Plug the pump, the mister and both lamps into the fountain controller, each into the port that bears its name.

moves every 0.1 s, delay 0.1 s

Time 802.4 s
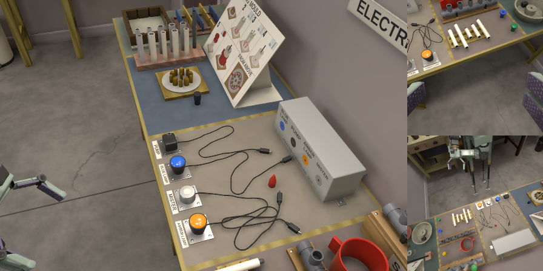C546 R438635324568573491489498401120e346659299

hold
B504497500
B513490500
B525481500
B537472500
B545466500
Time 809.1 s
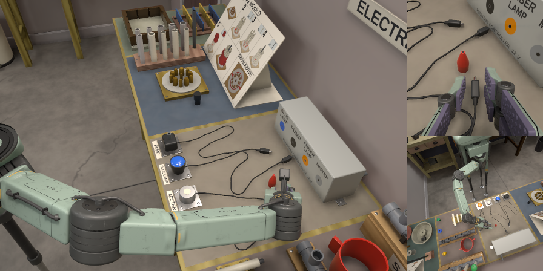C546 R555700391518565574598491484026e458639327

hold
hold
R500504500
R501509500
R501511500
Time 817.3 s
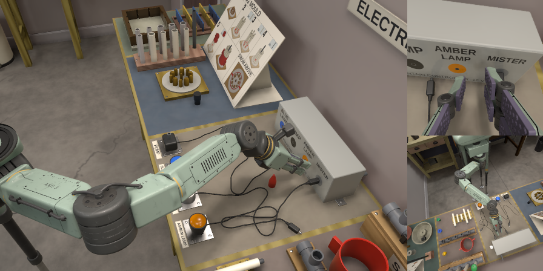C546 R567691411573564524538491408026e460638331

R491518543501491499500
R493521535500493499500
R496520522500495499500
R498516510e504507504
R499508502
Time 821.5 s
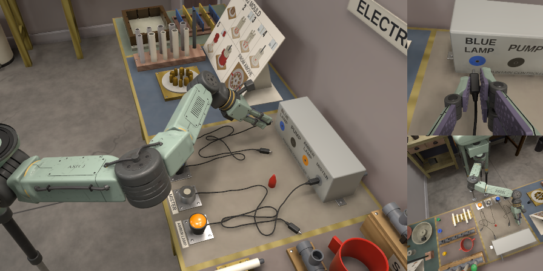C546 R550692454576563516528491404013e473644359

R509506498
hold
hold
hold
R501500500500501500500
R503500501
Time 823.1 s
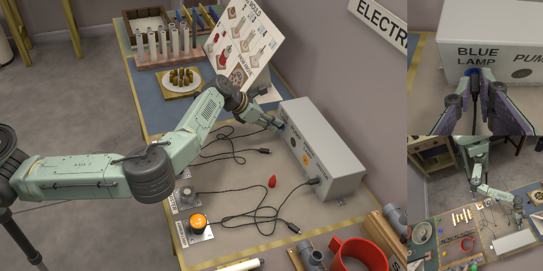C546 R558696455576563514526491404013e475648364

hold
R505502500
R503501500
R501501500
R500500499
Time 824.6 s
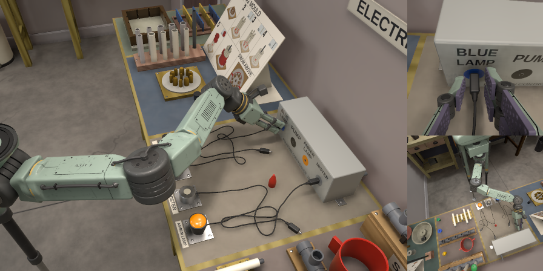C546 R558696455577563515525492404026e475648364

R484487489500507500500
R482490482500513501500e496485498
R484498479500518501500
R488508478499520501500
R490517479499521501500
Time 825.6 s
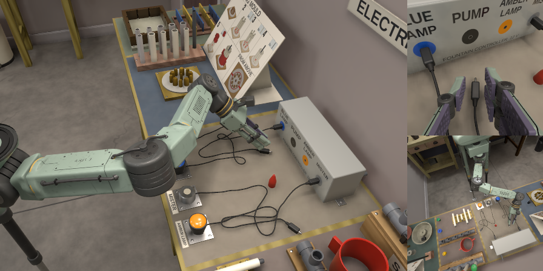C546 R547700441574564481482492402026e475646367

hold
R500505499499501500500
R500510499
R500512499
R500510499
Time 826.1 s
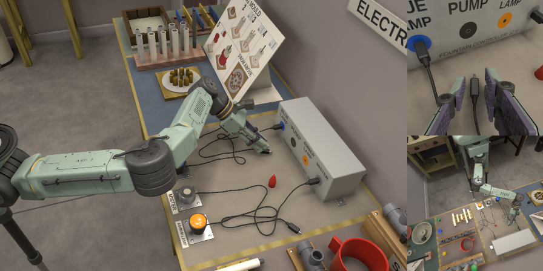C546 R547703440574564479480491402026e475648368

R500507499
R500505499
hold
hold
R500501500500500500474
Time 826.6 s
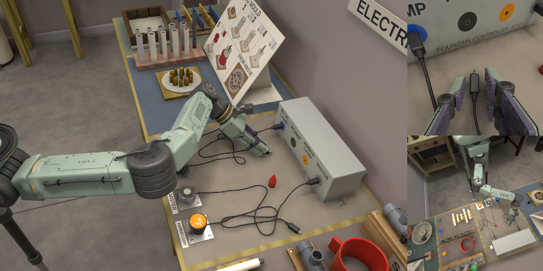C546 R547706440574564479481491402026e475650368

hold
hold
hold
hold
hold
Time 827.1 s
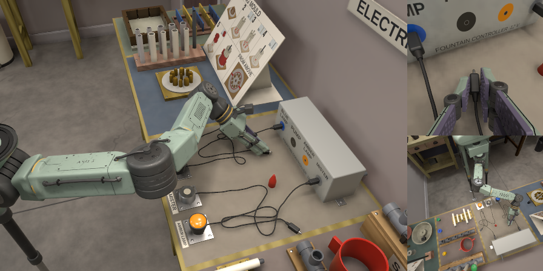C546 R547706440574564479480491402014e475650368

hold
hold
hold
hold
R500495501501498500500
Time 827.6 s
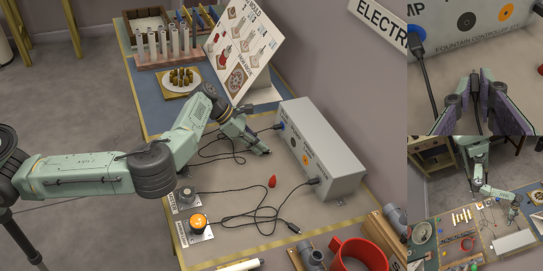C546 R547706440574564479480491402013e475650368

R501488500501496500500
R503480497500491500500
R505478495500485500500
R510481492500481500500
R515487490500480499500
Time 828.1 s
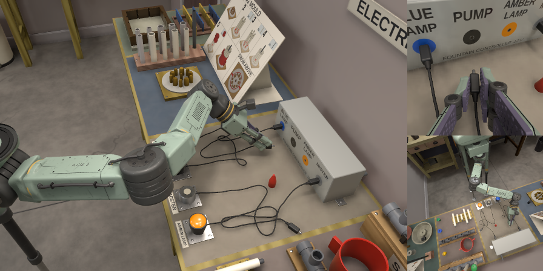C546 R549699439576564491496491400013e474646361

R519493490500481499500
R521496492500482499500
R520498496500487500500
R516499498500492499500
R509499501
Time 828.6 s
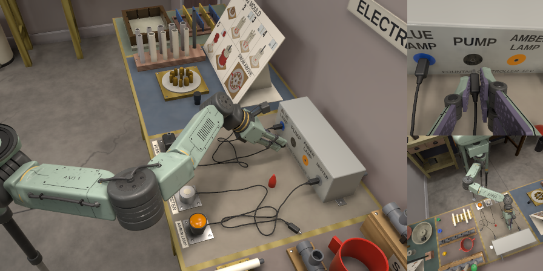C546 R558696435576563513524491403013e470646347

hold
R500500500
hold
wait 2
R502500501
R505500502500499501500
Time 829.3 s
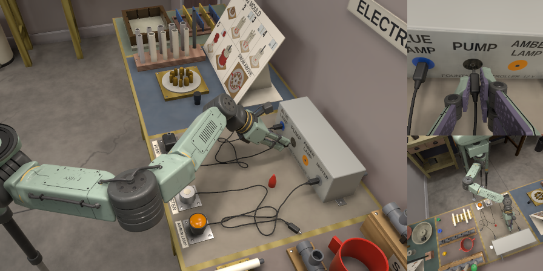C546 R560696435577563514526491404013e470646347

R505500502
R505500502
R505500502
R506501502
R507501502
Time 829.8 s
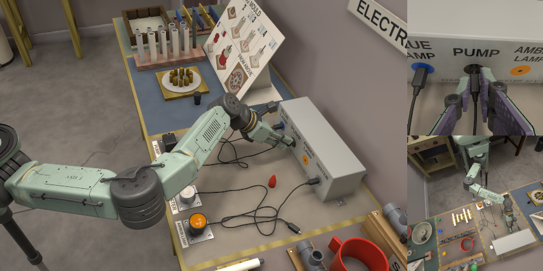C546 R562696436576564515527491404013e471647349

R509501502
R512502502
R512502502e502500507
R511502502
R508502501
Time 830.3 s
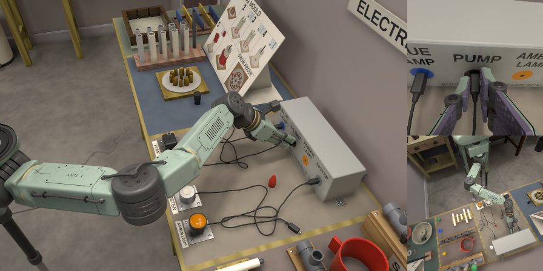C546 R564696437575564515527491404013e472647351

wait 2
R505502500
R503501500
R501501500
R500500500
R499500500
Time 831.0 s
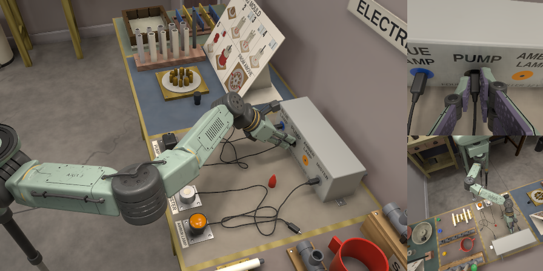C546 R564696437576564515527491404013e471646351

hold
hold
R500500500500500500513
hold
hold
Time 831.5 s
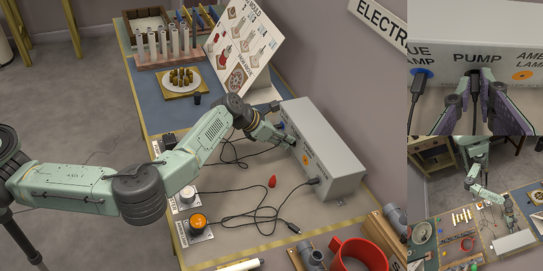C546 R564696437576563515527491404014e471647350

hold
hold
hold
R499499499
R496495498
R492490496500501500500
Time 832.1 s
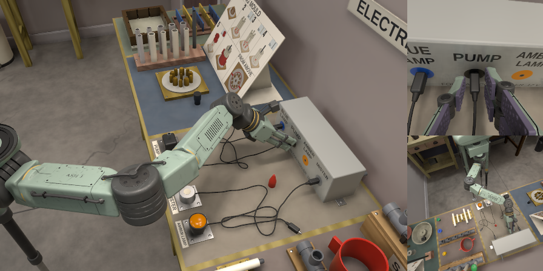C546 R564696437576563515527491404026e471647350

R490487488500503500500
R490488478500507500500
R493492467500512500500
R496496459500516500500
R498500457500519501500
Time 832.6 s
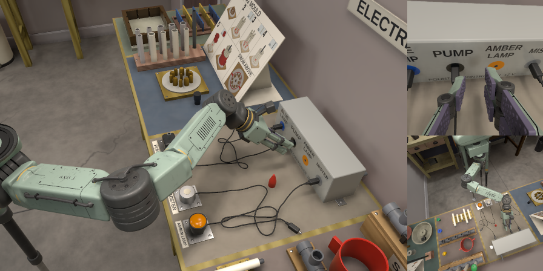C546 R559690426577563506515491402026e468642345

R500501459500520501500
R500502464500519501500
R501503464500519500500
R501504465500519500500e500495503
R501504464499520500500e501497504
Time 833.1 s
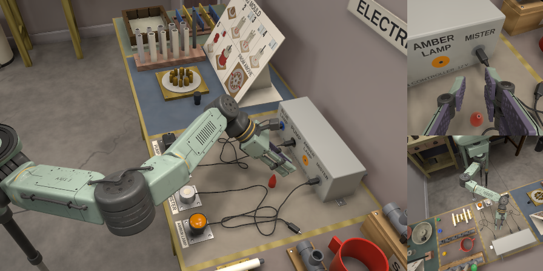C546 R559691406575564481482492402026e467641342

R500504465500520501500e502500504
R500506464500520501500
R501507463500519501500
R500509461500519500500
R500512461500518500500
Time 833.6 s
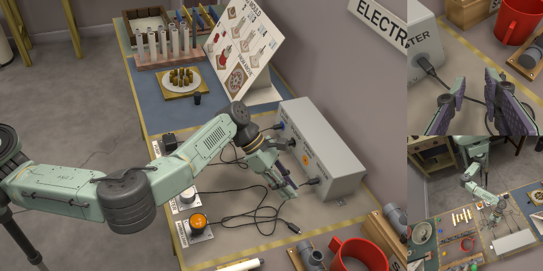C546 R560694387563565457449491414026e467641343

R501515463499515500500
R501516474499510501500
R500515485500506500500
R499508495
R499503499500501500500
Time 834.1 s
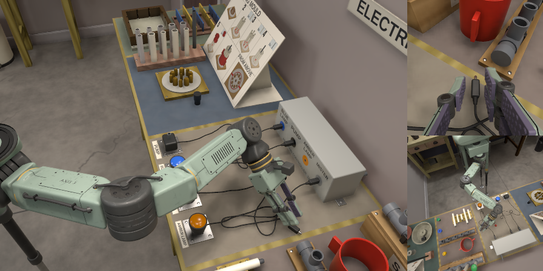C546 R560700374553565445434491425026e468645342

hold
hold
R501505499
R501510499
R500512499
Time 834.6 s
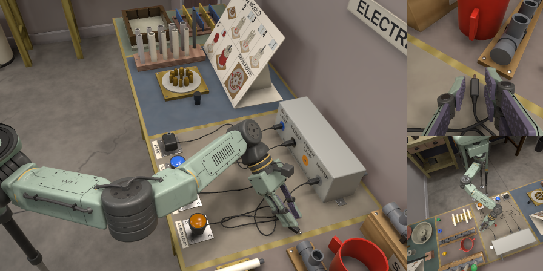C546 R560702373553565445433491426026e468646342

R500510500
R500507499
R500505499
hold
hold
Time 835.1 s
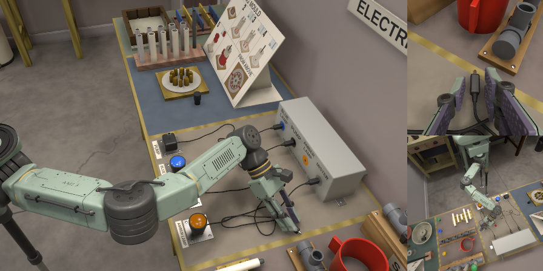C546 R560706373553564445433491426026e469648341

R500500500500500500474
hold
hold
hold
hold
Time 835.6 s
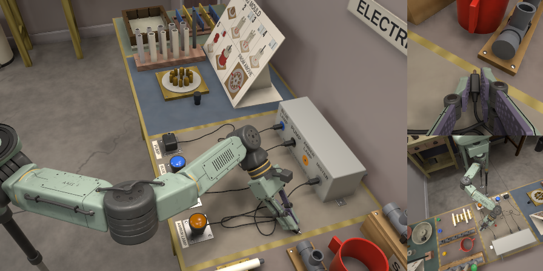C546 R560706373553564445433491426014e468648341

hold
hold
hold
hold
hold
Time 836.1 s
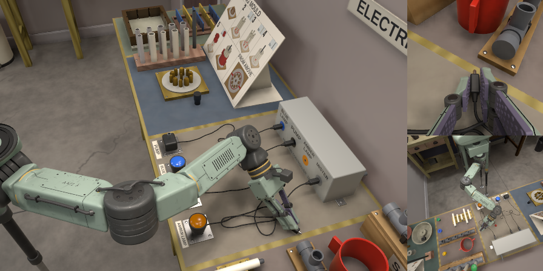C546 R560706373553564445433491426013e468648341

R502495501
R505488503500498500500
R515480506500493500500
R525477509500488500500
R531481511500485500500
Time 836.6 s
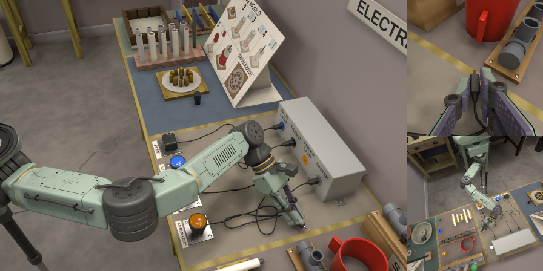C546 R564701375556565448438491422013e468646342

R531486514500483499500
R524487518500481499500
R515485522500480499500
R505483525500480499500
R497484526500481499500
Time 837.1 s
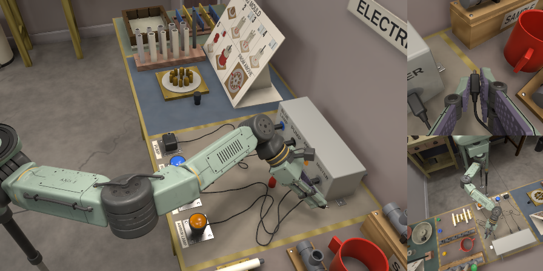C546 R576693384570564468465491407013e468645342

R492487527500482500500
R490491528500481500500
R489495529500481500500
R489498530501482500500
R489502533501481500500
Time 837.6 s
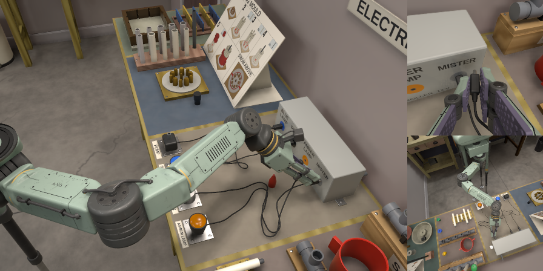C546 R572688398577564492497491400013e465642336

R489506534500481500500e498502495
R489512534500483500500
R490517532500485500500
R493518524500490500500
R497514514500494500500
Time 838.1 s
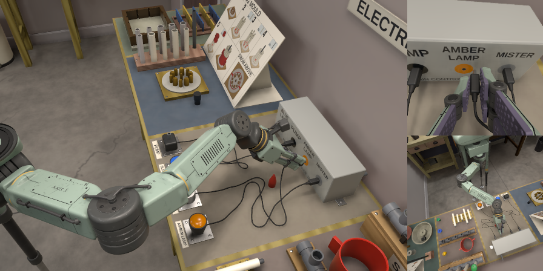C546 R566693415576564515526491404013e464644335

R499508506
R500503501
hold
hold
R503499500
R505500501
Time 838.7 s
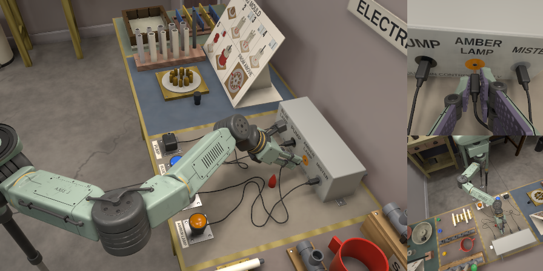C546 R566696417575564517530491405013e465647335

R505500501
R504500501
R505500501
R506501502
R507501502
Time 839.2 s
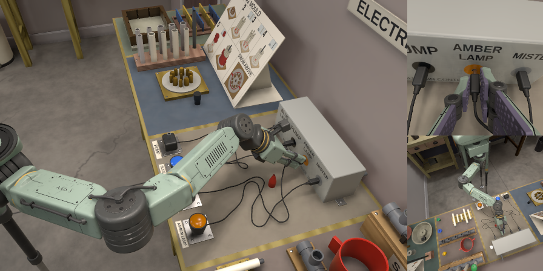C546 R568696418575564517529491405013e466647337

R509501503
R512501504
R511502503
R510503502501500498500
R507502501
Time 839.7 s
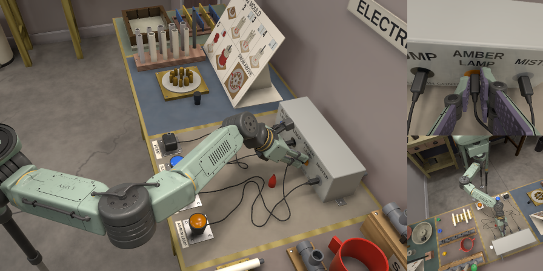C546 R570696419574565517529491405013e467648339

hold
hold
R505501501
R503501500
R501501500
R499500499
